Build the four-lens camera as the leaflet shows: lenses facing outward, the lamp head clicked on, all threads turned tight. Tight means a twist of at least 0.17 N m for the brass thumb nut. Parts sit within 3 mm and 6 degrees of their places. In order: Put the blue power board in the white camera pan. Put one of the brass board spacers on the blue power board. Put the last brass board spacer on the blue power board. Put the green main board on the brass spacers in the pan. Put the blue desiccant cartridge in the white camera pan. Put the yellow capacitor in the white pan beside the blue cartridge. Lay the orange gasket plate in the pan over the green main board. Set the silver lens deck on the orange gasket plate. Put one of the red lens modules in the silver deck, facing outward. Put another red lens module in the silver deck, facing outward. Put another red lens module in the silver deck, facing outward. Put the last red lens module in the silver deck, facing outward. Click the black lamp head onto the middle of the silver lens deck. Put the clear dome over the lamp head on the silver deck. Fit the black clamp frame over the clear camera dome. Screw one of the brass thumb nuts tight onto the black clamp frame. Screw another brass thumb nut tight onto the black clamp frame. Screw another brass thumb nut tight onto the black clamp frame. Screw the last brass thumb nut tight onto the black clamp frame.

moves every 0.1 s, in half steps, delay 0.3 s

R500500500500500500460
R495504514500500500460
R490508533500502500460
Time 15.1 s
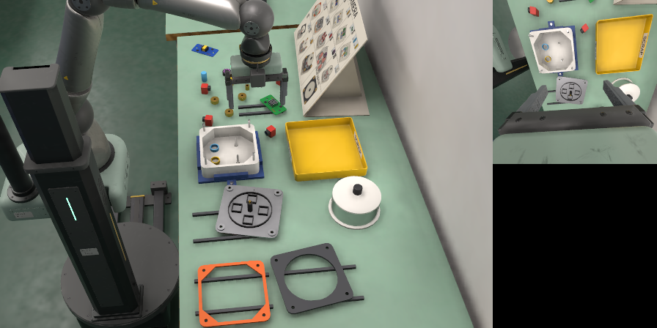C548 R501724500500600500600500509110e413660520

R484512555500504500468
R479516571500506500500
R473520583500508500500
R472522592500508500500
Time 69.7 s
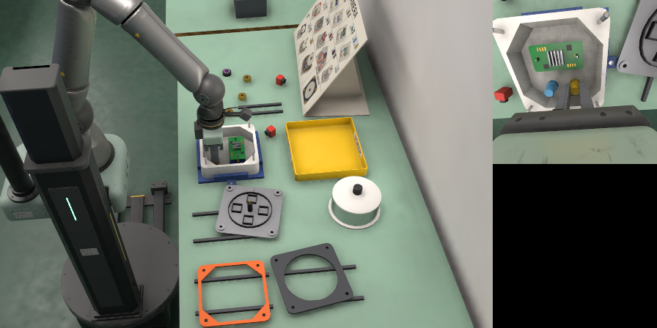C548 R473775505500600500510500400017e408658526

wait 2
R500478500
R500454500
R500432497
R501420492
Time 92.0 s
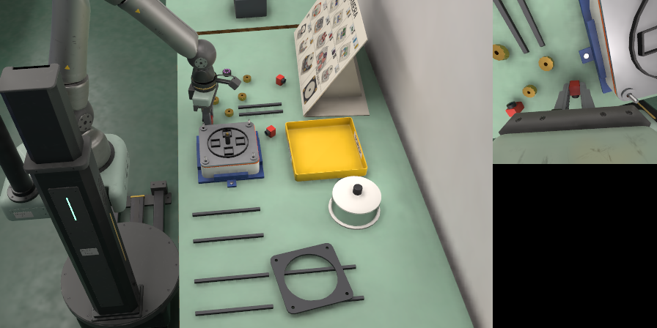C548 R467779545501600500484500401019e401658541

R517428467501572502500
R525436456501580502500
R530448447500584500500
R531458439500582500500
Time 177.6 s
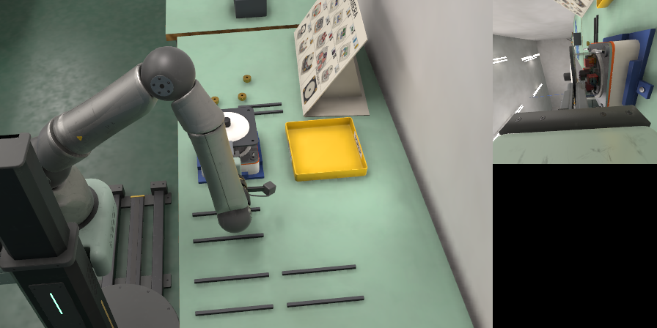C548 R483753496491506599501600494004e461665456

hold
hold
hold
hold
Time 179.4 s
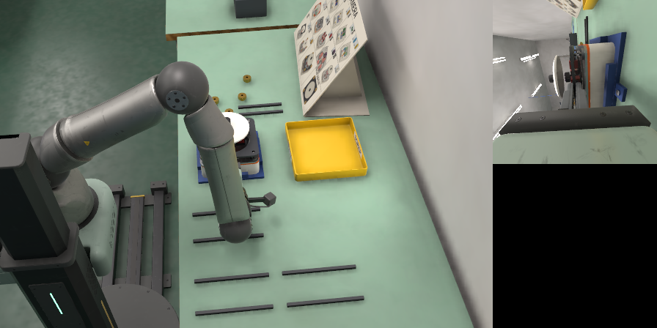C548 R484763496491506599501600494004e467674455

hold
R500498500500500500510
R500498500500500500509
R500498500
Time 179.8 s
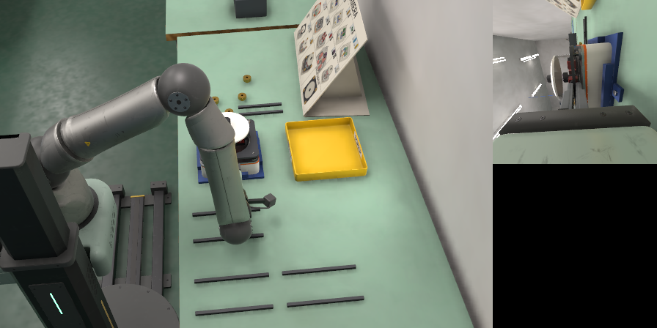C548 R484764496491506599501600494004e467675455

R499500498
R500500493
R501498484
R503498478
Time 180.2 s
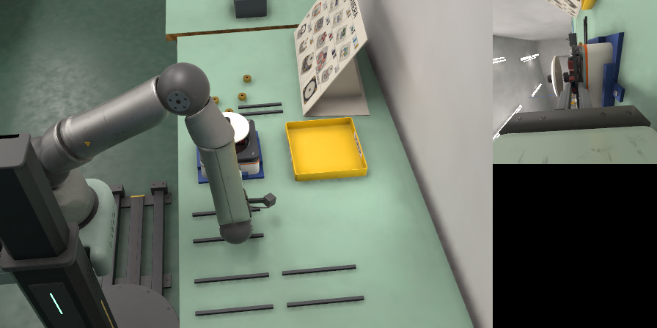C548 R484764496491506599501600494013e467674455

R502498473
R502498473
R502498476e499498476
R501500484e499498478
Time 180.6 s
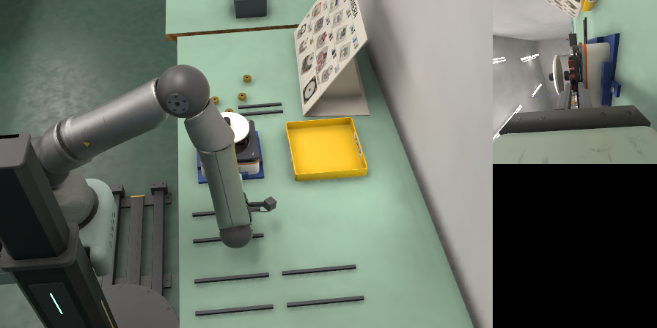C548 R484763492492506599501600494013e467674454

hold
hold
hold
R500480500
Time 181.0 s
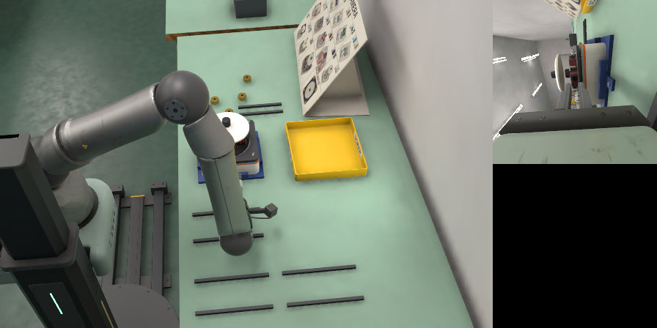C548 R484763487492506599501600494013e467674450

R500460503496500501500
R499450506474500499500
R500450510450500497500
R496456515438500494500
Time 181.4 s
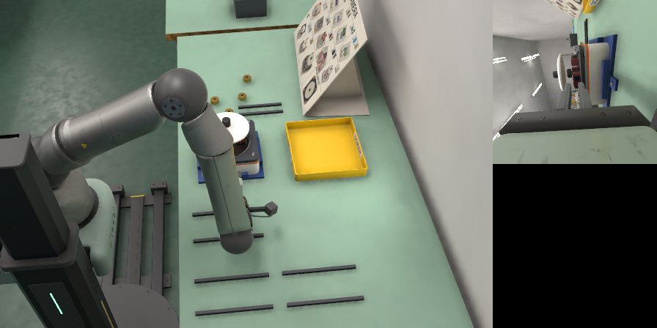C548 R484760488492506599501600494013e466673450

R496466518432498493500
R497472520431498495500
R499474518431500495500
R499476518431500495500
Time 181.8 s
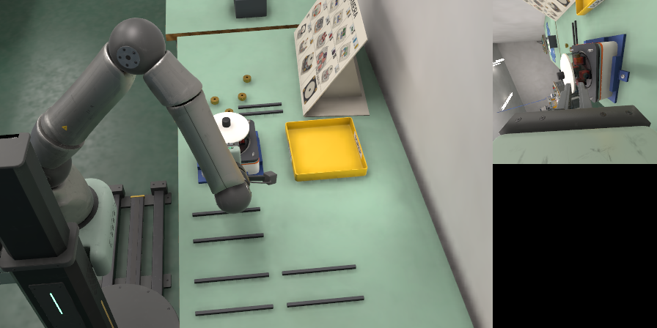C548 R484750490492543590504590457013e448652459

R499476518431500495500
R500474523431500495500
R499474526434500495500
R499486528436500495500
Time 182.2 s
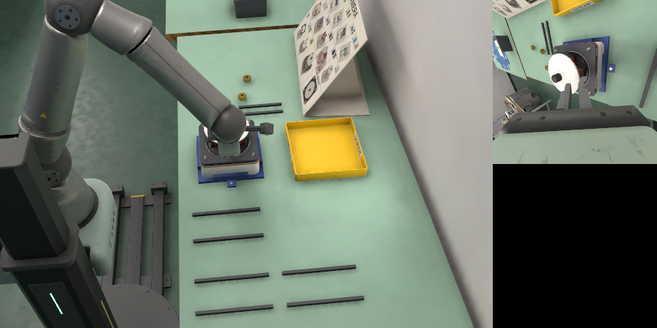C548 R483745495494583556508556418013e422636468

R500500530444500495500
R500504520465500497500
hold
hold
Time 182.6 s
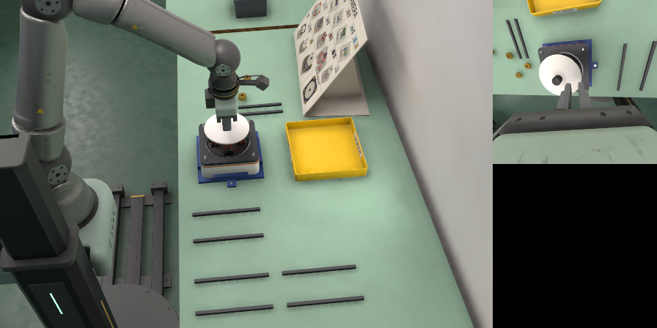C548 R483740500499599510510510401013e409633474

hold
hold
hold
R498482511500498500529
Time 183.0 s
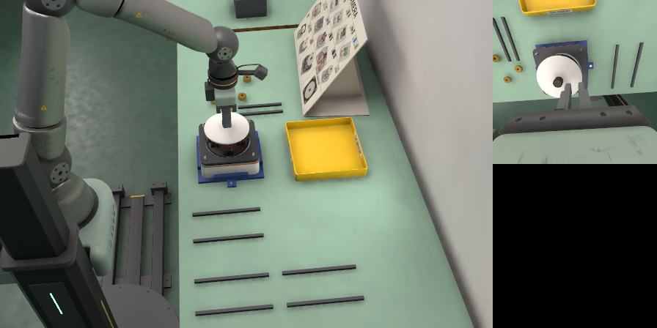C548 R483741502500600500510500400013e409634479

R499468526500494500500
R499478551500488500500
R498500574500484500500
R498518590500480500500
R497530595500476500500
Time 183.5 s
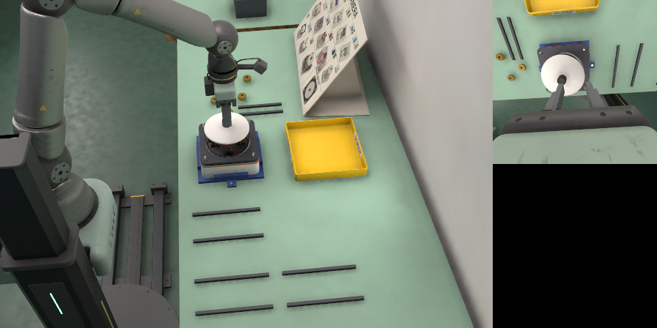C548 R483737505500600500512500401042e408634479

R498540597500474500500
R497544595500472500500
R499550591500472500500
R498556587502472499500
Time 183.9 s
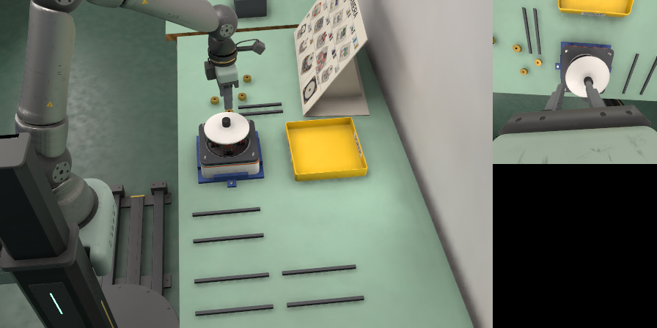C548 R482740523500600500527500404042e411638488

R499564576502476499500
R500570563502480499500
R500568543500484500500
R500562523500488500500
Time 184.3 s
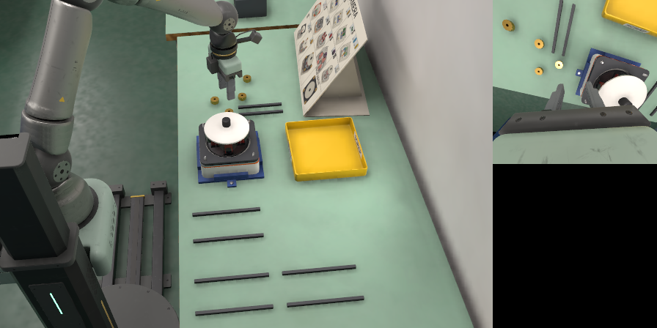C548 R481751543500600500547500412042e416646501

R500548510
R500534503
R498518501
R500506500
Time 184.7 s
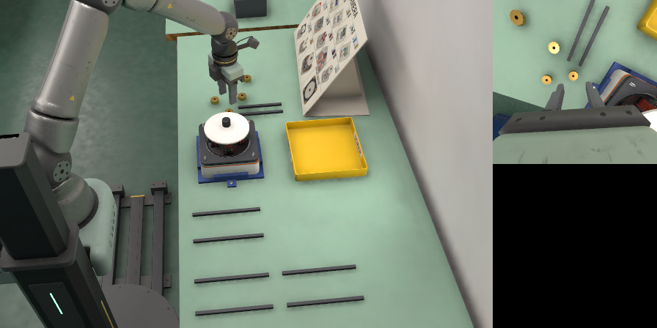C548 R481766554500600499558500418042e422654510

hold
hold
hold
R500516500500498500500
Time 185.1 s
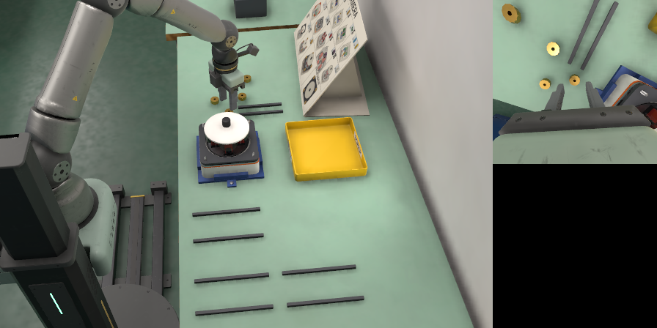C548 R481771554500600500558500418042e423657512

R501532502
R501538502
R501534502
R500528500
R500522500
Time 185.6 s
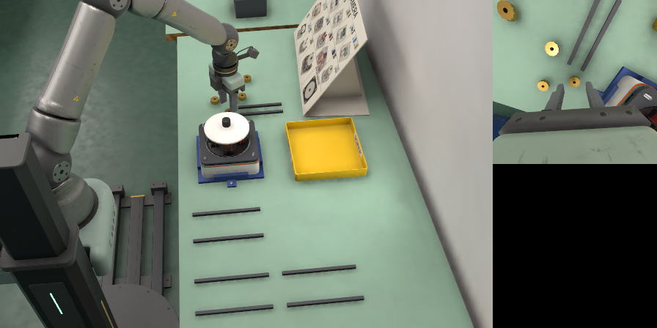C548 R481774554500600500559500419042e424658513

R500510500
hold
R500500500501500502460
R500500500501500502460
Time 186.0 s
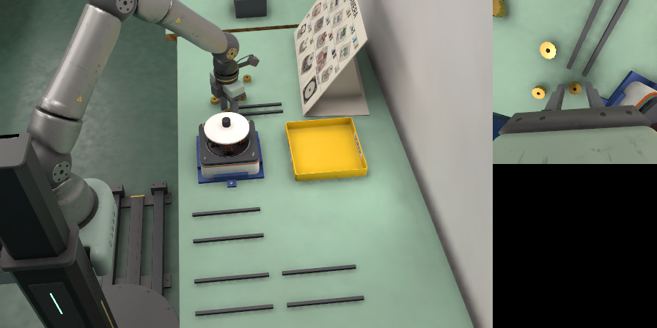C548 R481781554500600500559500419042e426661515

R500500500500500500472
hold
hold
hold
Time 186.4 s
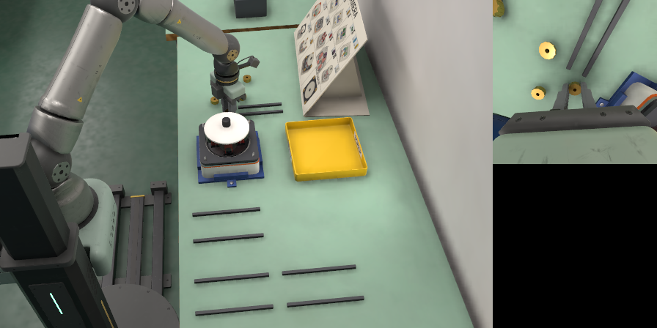C548 R481781554499600500559501419022e427662515

R500480500500498500500
R503460498500492500500
R506444488500480500500
R512434479500466500500
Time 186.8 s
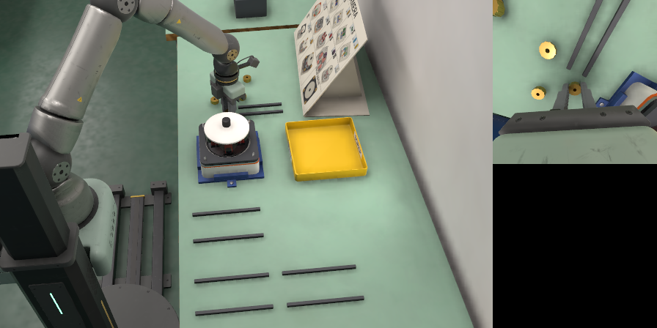C548 R481781554500600500559500419022e427662515

R519428466500452500500
R527428452500440500500
R532432443500434500500
R534438439500432500500
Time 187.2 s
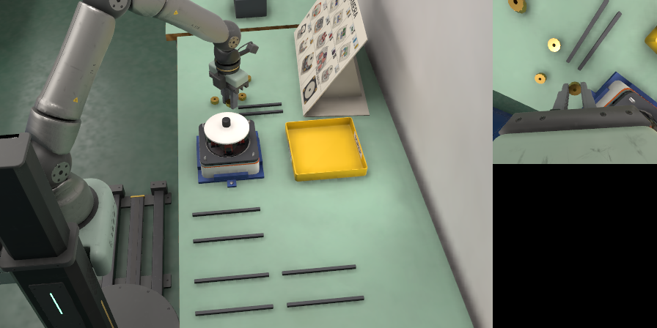C548 R483767551500600500574500432022e425655509

R534446439500438500500
R533454440500448500500
R528482451500462500500
R519510466498476501500
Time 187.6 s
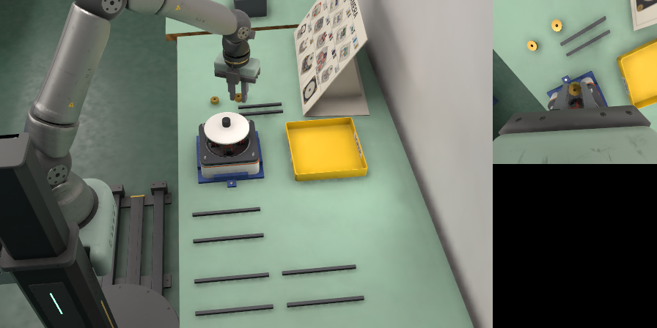C548 R490753539500600501597500476022e426648496

R510524483497488500500
R502524496
R500516500
R500508500
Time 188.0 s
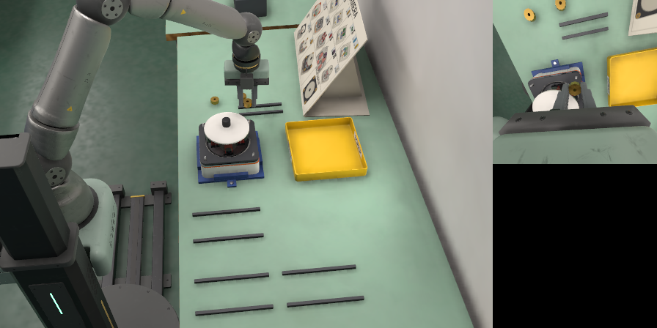C548 R495751529499600500600501501022e429646489

hold
hold
hold
hold
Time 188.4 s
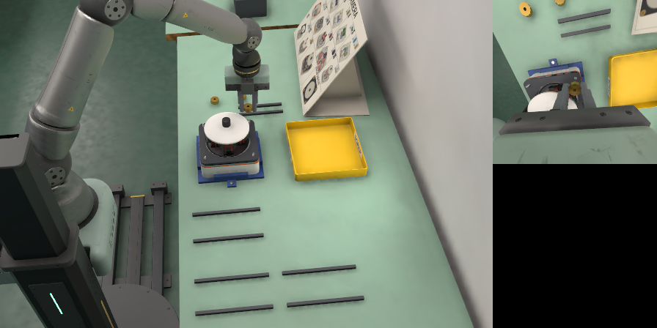C548 R495754529500600499600500502022e430647490

hold
R501514502
R501530502
R501536502
R500530500
R502520499
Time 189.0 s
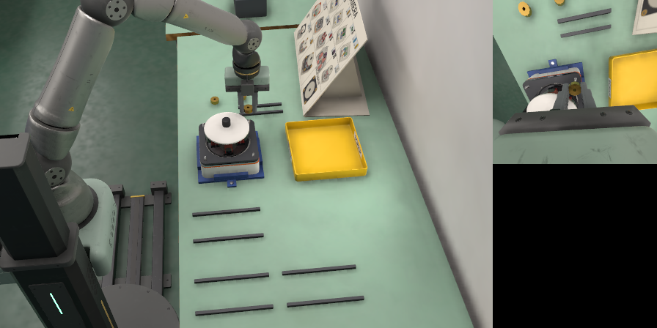C548 R496756529500600499600500502022e430647490

R502514499
R500512500
R498512501
R498512501
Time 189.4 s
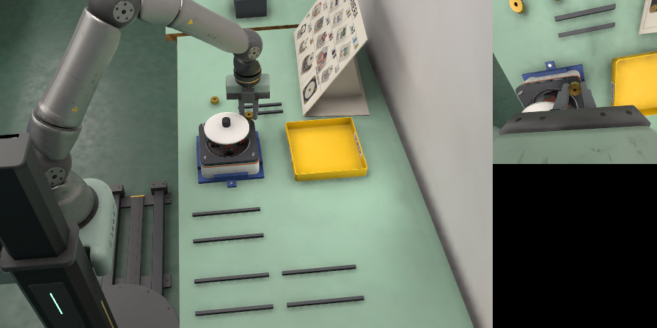C548 R496762529500600500600500501022e433650492

R501508502
hold
hold
R501504502502544499500
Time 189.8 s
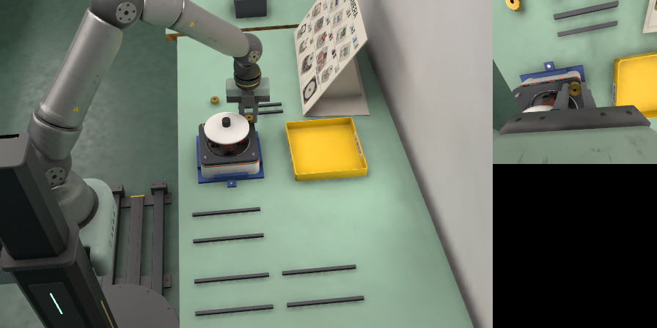C548 R496764529500600499600500501022e434650493

R501504502502588499500
R501504502500604500500
R501504502500606500500
R501504502502606499500
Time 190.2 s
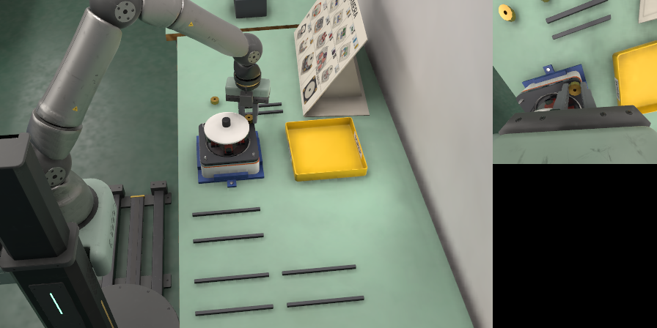C548 R496764529500600500598500479022e433651494

R501504502500606500500
R501504502500606500500
R501504502500606500500
R501504502500608500500
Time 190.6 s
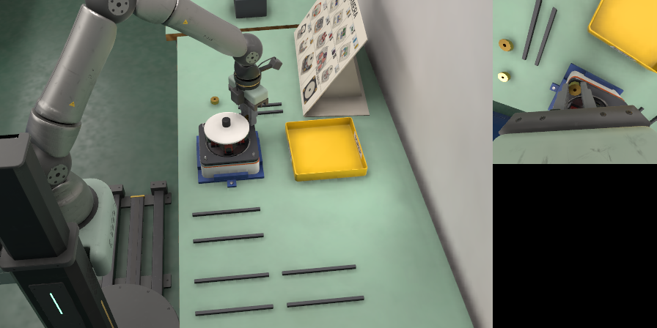C548 R496764529500600500554500416022e430651499

R501504502499608498500
R501502502499606498500
R500502500500606500500
R500502500500606500500
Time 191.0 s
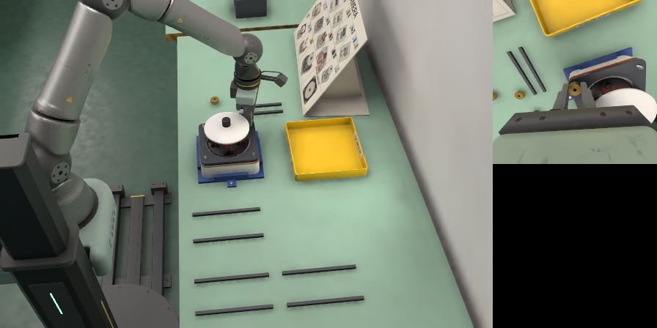C548 R496764529500600500476500403022e426653506

R500502500500606500500
R500502500500608500500
R500502500500608500500
R500502500500606500500
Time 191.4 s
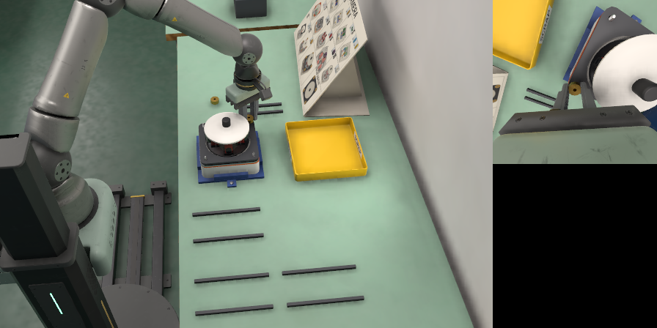C548 R496764529500600500414500449022e422656512

R500502500500598500500
R500502500500562500500
R500502500500524500500
hold
